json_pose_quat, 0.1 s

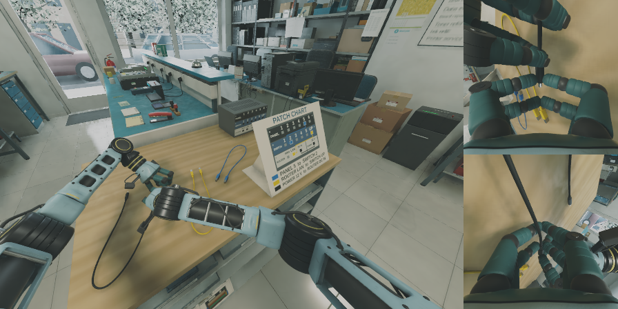R 482 274 890, 51 55 -66, 14 71 70, 0, tips 18 -3 132, 19 7 132, -19 9 131, -19 -9 131. L 543 249 883, -17 -69 -71, 17 69 -71, 5, tips 19 10 109, 19 -12 108, -19 -6 107, -19 6 107. Base. Camera 141 4 1356, 80 2 -60, 2 -100 0
{"right": {"position": [0.482, 0.274, 0.890], "rotation": [0.222, 0.163, 0.896, 0.348], "gripper": 0.000, "thumb": [0.018, -0.003, 0.132], "index": [0.019, 0.007, 0.132], "middle": [-0.019, 0.009, 0.131], "ring": [-0.019, -0.009, 0.131]}, "left": {"position": [0.543, 0.249, 0.883], "rotation": [0.046, -0.113, -0.917, 0.379], "gripper": 0.005, "thumb": [0.019, 0.010, 0.109], "index": [0.019, -0.012, 0.108], "middle": [-0.019, -0.006, 0.107], "ring": [-0.019, 0.006, 0.107]}, "base": [0.000, 0.000, 0.000]}

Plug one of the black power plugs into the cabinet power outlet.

{"right": {"position": [0.483, 0.274, 0.891], "thumb": [0.018, 0.014, 0.122], "index": [0.019, -0.019, 0.116], "middle": [-0.019, -0.013, 0.119], "ring": [-0.019, 0.014, 0.118]}, "left": {"gripper": 0.000, "thumb": [0.019, 0.007, 0.108], "index": [0.019, -0.008, 0.106], "middle": [-0.019, -0.004, 0.105], "ring": [-0.019, 0.004, 0.105]}}
